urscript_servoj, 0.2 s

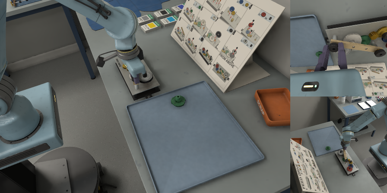R joints 13 24 0 110 -14 54 -31, 509 -103 86, 1 0 -100, -6 100 0, 24. Torso joints 404. Base. Camera 396 -674 589, 16 67 -73, 92 -36 -12
servoj([0.2257, 0.4122, 0.0007, 1.9152, -0.2519, 0.9429, -0.5376])
rq_move(172)
set_torso([0.404])
set_base([0.000, 0.000, 0.0000])

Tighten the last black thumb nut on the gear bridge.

servoj([0.1358, 0.4313, -0.1230, 1.8891, -0.1781, 0.9584, -0.1121])
rq_move(200)
set_base([0.000, 0.000, -0.0001])
